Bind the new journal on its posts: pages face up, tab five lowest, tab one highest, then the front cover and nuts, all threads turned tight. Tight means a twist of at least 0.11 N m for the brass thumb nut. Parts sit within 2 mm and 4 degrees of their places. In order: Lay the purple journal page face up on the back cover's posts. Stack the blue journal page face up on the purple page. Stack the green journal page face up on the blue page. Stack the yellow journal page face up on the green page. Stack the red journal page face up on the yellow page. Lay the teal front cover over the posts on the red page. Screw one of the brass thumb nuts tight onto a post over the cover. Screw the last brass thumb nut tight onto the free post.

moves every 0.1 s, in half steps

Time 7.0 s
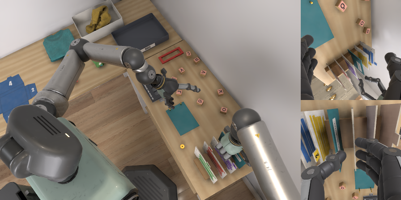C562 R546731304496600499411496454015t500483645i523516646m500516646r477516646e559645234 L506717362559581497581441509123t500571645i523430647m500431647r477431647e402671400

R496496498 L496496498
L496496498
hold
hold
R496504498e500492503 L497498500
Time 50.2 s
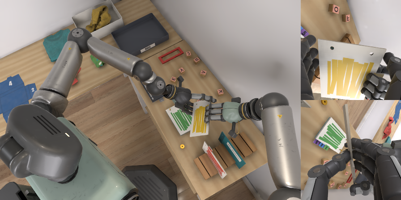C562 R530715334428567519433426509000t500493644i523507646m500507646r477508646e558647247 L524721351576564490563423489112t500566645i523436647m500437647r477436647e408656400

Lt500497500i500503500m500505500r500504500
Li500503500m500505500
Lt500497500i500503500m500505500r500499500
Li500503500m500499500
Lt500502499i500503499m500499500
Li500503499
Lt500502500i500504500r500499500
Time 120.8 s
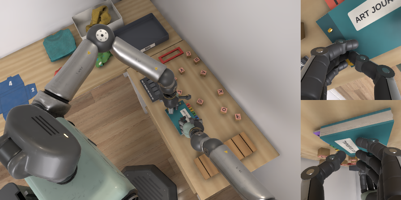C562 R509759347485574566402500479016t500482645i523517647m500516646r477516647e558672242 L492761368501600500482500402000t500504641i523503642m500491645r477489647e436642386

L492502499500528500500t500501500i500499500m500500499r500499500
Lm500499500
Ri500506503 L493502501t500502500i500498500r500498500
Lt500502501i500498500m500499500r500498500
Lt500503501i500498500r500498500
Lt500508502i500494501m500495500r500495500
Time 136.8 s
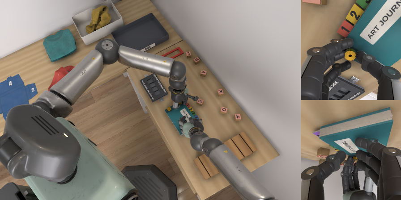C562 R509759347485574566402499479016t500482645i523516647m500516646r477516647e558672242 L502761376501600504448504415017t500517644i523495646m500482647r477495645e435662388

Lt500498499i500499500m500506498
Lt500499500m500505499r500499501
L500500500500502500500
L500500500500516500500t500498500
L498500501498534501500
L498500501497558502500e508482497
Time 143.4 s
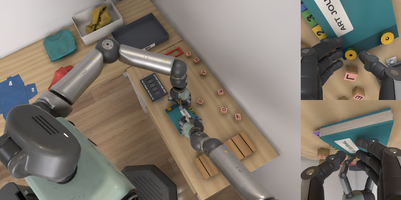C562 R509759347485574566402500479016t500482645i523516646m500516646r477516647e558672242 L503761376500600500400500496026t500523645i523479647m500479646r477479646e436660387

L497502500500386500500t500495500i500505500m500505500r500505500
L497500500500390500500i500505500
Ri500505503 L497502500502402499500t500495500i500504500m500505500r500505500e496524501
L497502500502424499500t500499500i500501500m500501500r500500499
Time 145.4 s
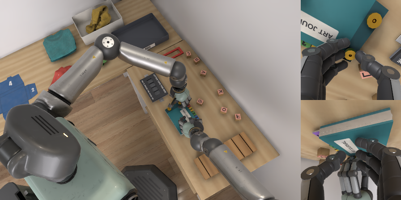C562 R509759347485574566402500479016t500482645i523516646m500516646r477516647e558672242 L502761376500600501419500559016t500516645i523489645m500483647r477489645e439652386

L499498498498614501500
L499498498498614501500i500501500m500505498e514472486
L499498498498614501500t500495498
Ri500506503 L499498498500616500500e510484490
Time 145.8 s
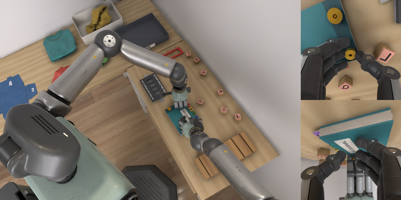C562 R509759347485574566402500479016t500482645i523516647m500516646r477516647e558672242 L502761376499600500492500600016t500516645i523489646m500483647r477488646e442646383

L499498498499614498500e503500498
L499498498498614501500m500504499e502502499
Ri500506503 L497498500500614500500e505500496
L497498500500612500500e503502498
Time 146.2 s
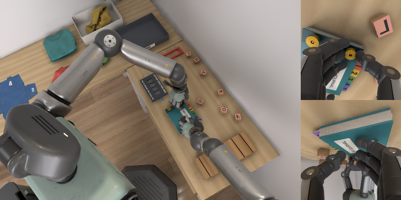C562 R509759347485574566402500479016t500482645i523516647m500516646r477516647e558672242 L502761376500600500571500570016t500517645i523489646m500483647r477488646e442645382

L497498500500614500500e500504500
L497500500500614500500e502504499
L497498500498612501500e505500496
L497498500498614501500e503500498
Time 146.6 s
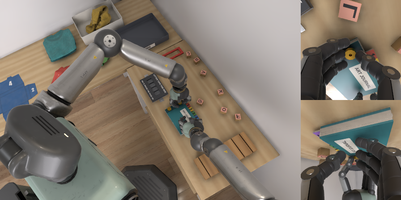C562 R509759347485574566402500479016t500482645i523516647m500516646r477516647e558672242 L502761376500600500598500481016t500517645i523489646m500483647r477488646e442645382

L498500501500614500500e500504500
L498498501500616500500e500502500
L498498501500614500500e503500498
L498498501500614500500m500505498e503500498
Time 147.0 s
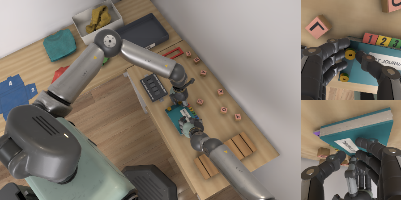C562 R509759347485574566402500479016t500482645i523516647m500516646r477516647e558672242 L503761376500600500549500413016t500517645i523489646m500483647r477488646e442645382

L498498501500610500500t500497499m500503499
Ri500506502 L498498501500598500500t500499500m500501500
L498498501500578500500t500501500i500499500m500499500r500499500
L498498501500538500500m500499500
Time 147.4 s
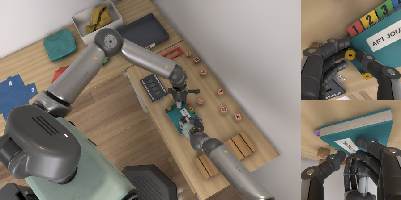C562 R509759347485574566402500479016t500482645i523516647m500516646r477516647e558672242 L502761376500600500478500402017t500518645i523489646m500483647r477488646e444641380

L498498501500510500500t500501500i500498500m500498500r500498500
Li500498500r500498500
Lt500504499i500495500m500496500r500495500
Lt500505499i500493500r500494500
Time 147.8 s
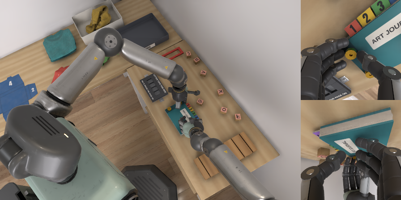C562 R509759347485574566402500479016t500482645i523516646m500516646r477516647e558672242 L502761376500600500474500403021t500519645i523487646m500480647r477485646e444641379

Lt500505500i500493501m500498500r500494501
Lt500502501i500495501
L499498498500490500500
Ri500506503 L499498498500474500500t500499500m500500499
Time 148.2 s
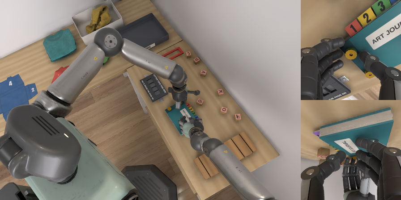C562 R509759347485574566402500479016t500482645i523516646m500516646r477516647e558672242 L502761376500600501477500403027t500523645i523480646m500478647r477480647e444641380

L500498500500454500500i500499500
L500498500499432498500
L497498500499412498500e478546527
L496500501500398500500
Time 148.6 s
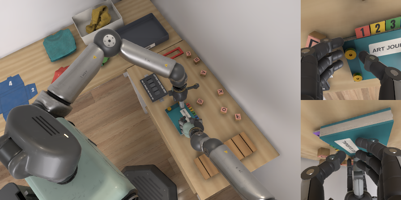C562 R509759347485574566402500479016t500482645i523517647m500516646r477516647e558672242 L503761376500600500526500403026t500523645i523479646m500479646r477480647e441646383

L496500501500390500500
L499500498500388500500
L499500498501386502500
L497500500501386502500e497528505
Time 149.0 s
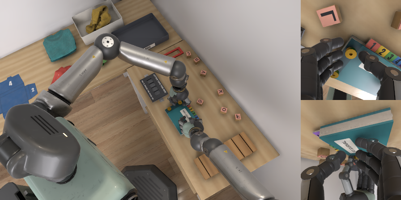C562 R509759347485574566402500479016t500482645i523516647m500516646r477516647e558672242 L502761376500600500584500446026t500523645i523479646m500479646r477480647e438654386

L499500498502386499500
Ri500506503 L500498500502386499500
L497500500500386500500e497524502
L497500500500388500500e500512500
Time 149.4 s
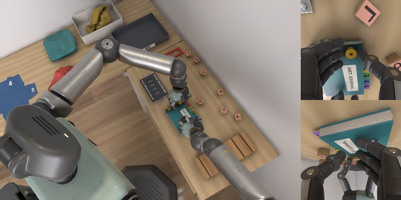C562 R509759347485574566402500479016t500482645i523516647m500516646r477516647e558672242 L502761376500600500595500530026t500523645i523479646m500479646r477480647e436660388

L500498500502388499500e504504499
L500498500502386499500e502502499
L497500500500386500500e502502499
L497500500500384500500e506500498
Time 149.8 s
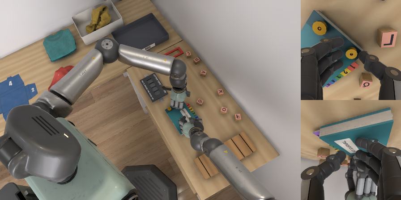C562 R509759347485574566402500479016t500482645i523516647m500516646r477516647e558672242 L502761376500600500540500592026t500523645i523479646m500479646r477480647e436660388

L500500500500384500500e508500497
L500498500500386500500e503502498
L497500500500388500500e504506499
L497498500502386499500e500500500
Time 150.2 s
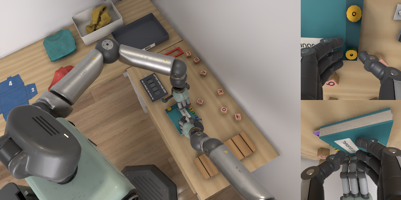C562 R509759347485574566402500479016t500482645i523516647m500516646r477516647e558672242 L502761376500600500446500584026t500523645i523479646m500479646r477480647e436661387

L497500500502386499500e500502500
L497500500500386500500e502504499
L500498500500386500500e505498496
L500500500500384500500e505498496
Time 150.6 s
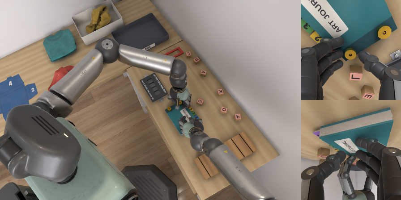C562 R509759347485574566402500479016t500482645i523516647m500516646r477516647e558672242 L502761376500600500401500513026t500523645i523479646m500479646r477480647e436660387

L500500500502386499500t500497500i500503500m500503500r500504500e506500498
L497500500502386499500t500495500i500505500m500504500r500505500e503508500
L497502500500392500500m500504500r500505500
Ri500506502 L498502501500406500500t500495500i500504500m500504500r500504500
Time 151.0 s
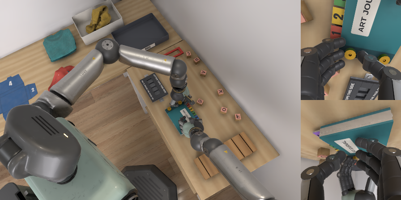C562 R509759347485574566402500479016t500482645i523516647m500516646r477516647e558672242 L502761376500600500425500434020t500519645i523483647m500482646r477484647e436662388

L499502498500432500500t500499500i500501500m500500501r500501500
L497500500500466500500t500496498i500502499m500502499r500502499
L497500500t500491496i500504498m500505498r500505498
Lt500488495i500506498m500508497r500506498
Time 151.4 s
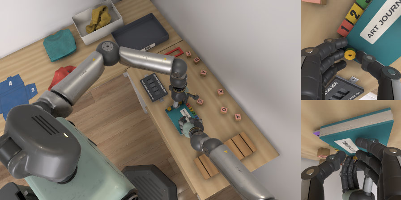C562 R509759347485574566402500479016t500482645i523516646m500516646r477516647e558672242 L502761376500600500449500414017t500517644i523486646m500482647r477487646e435665388

Lr500505498
L498498501502510499500t500489496m500509497
L498498501500526500500i500502499m500510497r500503499e503488498
L500498503500546500500r500502500
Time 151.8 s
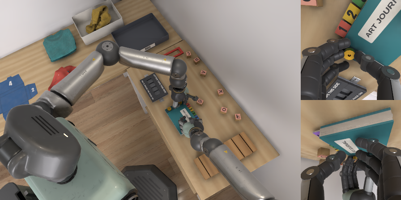C562 R509759347485574566402500479016t500482645i523516646m500516646r477516647e558672242 L502761376500600500441500419015t500514644i523490644m500482647r477491644e435664388

L501498502500568500500t500492497i500501500r500501500
L500498500500590500500m500509497
L500498500499606498500t500493498i500499501r500499501e510472497
Ri500506503 L500498500497612500500m500508498
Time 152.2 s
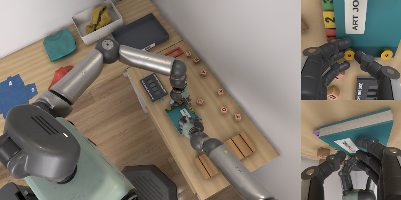C562 R509759347485574566402500479016t500482645i523516646m500516646r477516647e558672242 L502761376500600500409500460015t500515644i523491644m500482646r477493644e436659387

L501498502498614501500t500494498
L502498499500616500500r500499500e514470492
L502498499500616500500t500495498i500499500m500506498
L502498499500616500500t500496499i500498501e514468486
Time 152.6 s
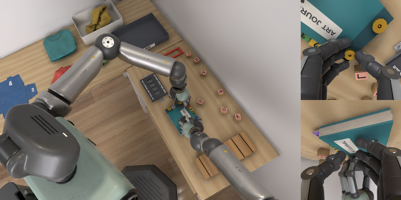C562 R509759347485574566402500479016t500482645i523516646m500516646r477516647e558672242 L502761376500600500410500543015t500516644i523490645m500483647r477491645e439653386

L502498499498616501500r500498501
L499498498498614501500
L499498498497614500500m500505499e516470485
L499498498500614500500e511478489
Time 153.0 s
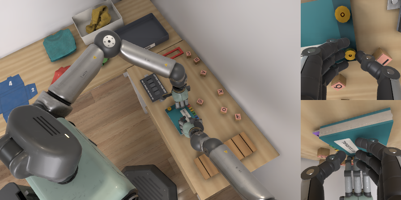C562 R509759347485574566402500479016t500482645i523516646m500516646r477516647e558672242 L502761376500600500485500599016t500517645i523489646m500483646r477490646e441646383

Ri500506503 L499498498500614500500t500496499i500499500m500504499e506498495
L499500498498614501500t500497499r500499500e500506500
L499500498498614501500m500503499e503502498
L499500498500616500500t500497499i500499500e505500496
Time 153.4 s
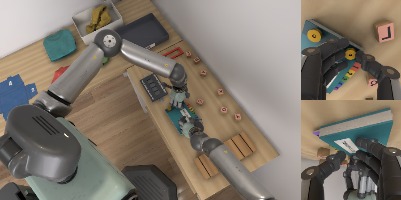C562 R509759347485574566402500479016t500482645i523516647m500516646r477516647e558672242 L502761376500600500566500575016t500517645i523488646m500483647r477489646e442645382

L499500498500614500500r500499500e502500499
Ri500506503 L497500500498614501500e502502499
L497500500498614501500e502502499
L497500500500614500500t500496499e500502500
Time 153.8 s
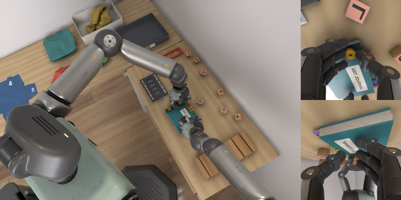C562 R509759347485574566402500479016t500482645i523516647m500516646r477516647e558672242 L503761376500600500600500509016t500517645i523487646m500483647r477488646e442645382

L497500500500614500500r500501500e500504500
L497500500500612500500e501510502
L497500500500614500500e504506499
L497500500498614501500e505500496
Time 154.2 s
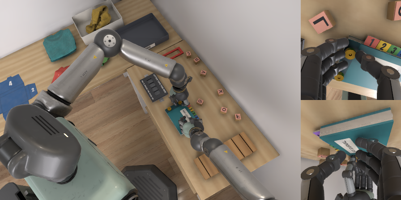C562 R509759347485574566402500479016t500482645i523516647m500516646r477516647e558672242 L503761376500600500571500430016t500517645i523487646m500483647r477489646e442645382

Ri500506503 L497498500500616500500
L498498501500606500500t500498499m500502499
L498498501500594500500t500501500m500501500
L498500501500568500500i500499500m500499500r500499500
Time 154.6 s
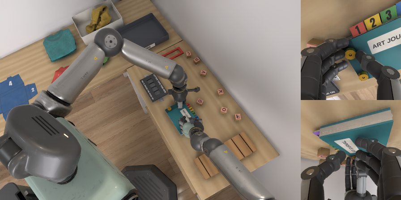C562 R509759347485574566402500479016t500482645i523516647m500516646r477516647e558672242 L502761376500600500488500401017t500517645i523487646m500483647r477489646e444641379

L498498501500532500500t500501500
Lt500501500i500498500m500499500r500498500
Lt500502500i500498500m500499500r500498500
L498500501t500506500i500495500m500495500r500494500
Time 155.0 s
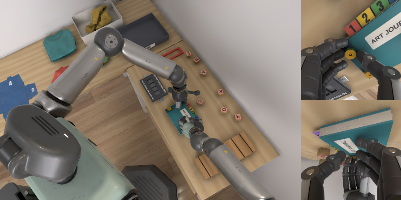C562 R509759347485574566402500479016t500482645i523516647m500516646r477516647e558672242 L502761376500600500474500403020t500519645i523486646m500481647r477488646e445639379

Lt500505500i500494501m500496500r500492501
Lt500503500m500498500
Ri500507502 Lm500501500
L500498500500488500500i500498500r500498500
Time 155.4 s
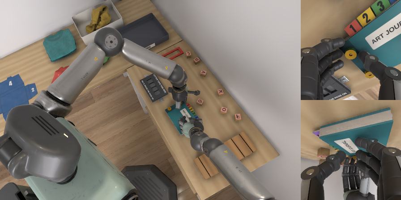C562 R509759347485574566402500479016t500482645i523516647m500516646r477516647e558672242 L502761376500600500474500403027t500523645i523480647m500478647r477480647e445640379

L500498500500472500500
L500498500500448500500
L500498500500428500500e485540522
L498500501500410500500
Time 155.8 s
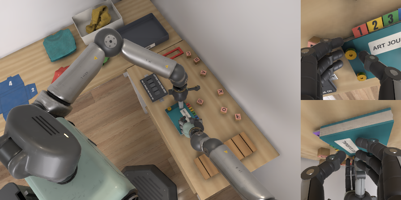C562 R509759347485574566402500479016t500482645i523517646m500516646r477516647e558672242 L503761376500600500511500401026t500523645i523479646m500479647r477479647e443644381

Ri500506503 L497502502502394499500
L498500501502388499500
L498500501500388500500
L497500502500386500500
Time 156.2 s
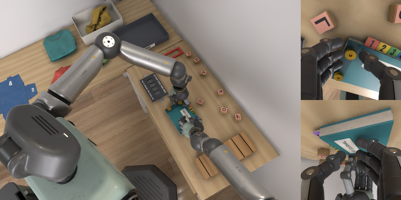C562 R509759347485574566402500479016t500482645i523516646m500516646r477516647e558672242 L503761377500600500580500441026t500523645i523479646m500479647r477479647e439652385

L495500504500386500500
L494500502502388499500e492522509
L493500501502386499500
L494498499500386500500
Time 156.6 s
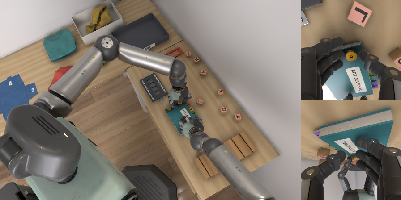C562 R509759347485574566402500479016t500482645i523516646m500516646r477516647e558672242 L502761377500600500597500523026t500523645i523479646m500479647r477479647e436658388

L493500498500386500500
L493500498500386500500e492522503
L493500495500384500500e496510501
L495500494500384500500e502498499
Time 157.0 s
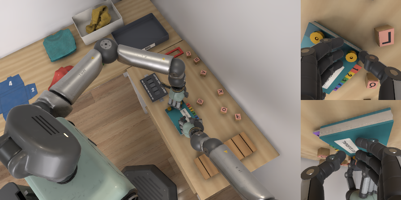C562 R509759347485574566402500479016t500482645i523516646m500516646r477516647e558672242 L501761377500600500545500589026t500523645i523479646m500479647r477479647e434662389

L495500494501386502500e500502497
L498498494501386502500e502502496
L498500491500386500500e503502498
L501498492502386499500e509490495
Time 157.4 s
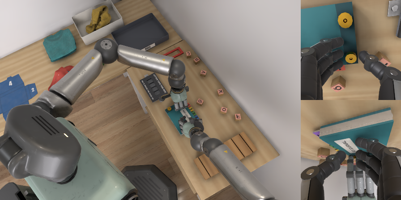C562 R509759347485574566402500479016t500482645i523516646m500516646r477516647e558672242 L501761375500600500462500592026t500523645i523479646m500479647r477479647e434662389

L502498493502384499500e509494495
Ri500506503 L506498495502386499500e512494493
L506500495500386500500e509502493
L506498498500384500500e512500493
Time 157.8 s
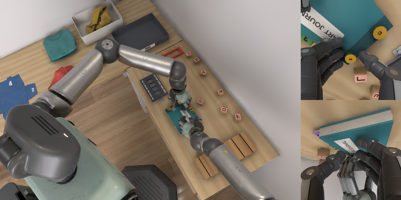C562 R509759347485574566402500479016t500482645i523516647m500516646r477516647e558672242 L502761374500600500409500541026t500523645i523479646m500479647r477479647e436661387

L506500501500386500500t500498500m500502500r500501500e505500493
L507500502502386499500t500495500i500504500m500505500r500504500e503504495
L505502503502386499500t500494500m500506500r500505500
L505502503502394499500t500494500i500504500m500506500r500505500e500526497
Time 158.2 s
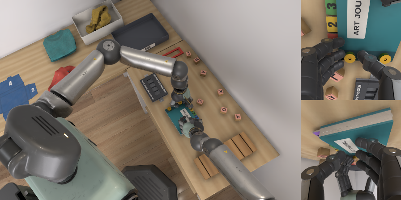C562 R509759347485574566402500479016t500482645i523516647m500516646r477516647e558672242 L504761374500600500415500447019t500519645i523481646m500483647r477482647e437662387

L502504503500408500500t500494500i500505500m500506500r500505500
L501502504500440500500t500494499m500501499r500505500
L497502502500476500500t500494499i500505500r500505500
Lt500499500i500505500r500505500
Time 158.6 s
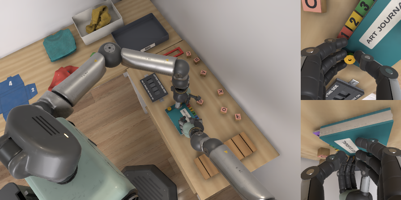C562 R509759347485574566402500479016t500482645i523516647m500516646r477516647e558672242 L505761375500600500449500414012t500514645i523486646m500485647r477487647e437666386

Li500505500r500500499
Li500505500
L497500500500510500500i500505500
L496500498500524500500i500505500
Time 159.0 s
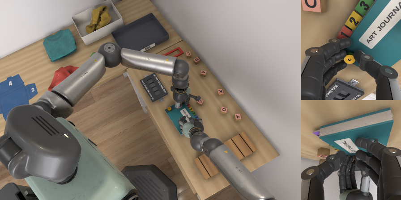C562 R509759347485574566402500479016t500482645i523516647m500516646r477516647e558672242 L504761375500600500446500416012t500514645i523492647m500484647r477487646e437666387

L496500498500542500500t500497499i500500499e506486498
L494500499500558500500t500490496i500503498m500505498r500505499
L493500498500574500500t500483492i500506496m500510497r500509497
L492500499500584500500t500480490i500508496m500511496r500510496
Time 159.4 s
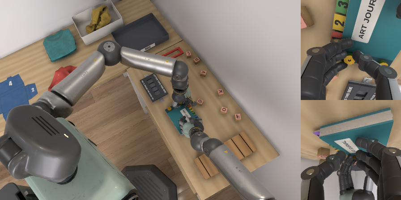C562 R509759347485574566402500479016t500482645i523516647m500516646r477516647e558672242 L504762374500600500417500445007t500511644i523496645m500486646r477488646e437663387

L491498502500590500500r500510496e507474499
L492498503500592500500r500511496e506472498
L494498505500592500500e506474498
L495498504500592500500i500501500m500510497e506476498
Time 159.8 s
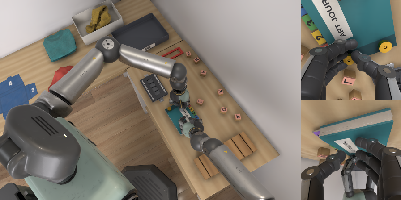C562 R509759347485574566402500479016t500482645i523516647m500516646r477516647e558672242 L502762374500600500400500510005t500509644i523501642m500487646r477488646e437657387

L495498504500592500500
L497498505497592500500
L497498505497594500500e506470495
L499498506500594500500
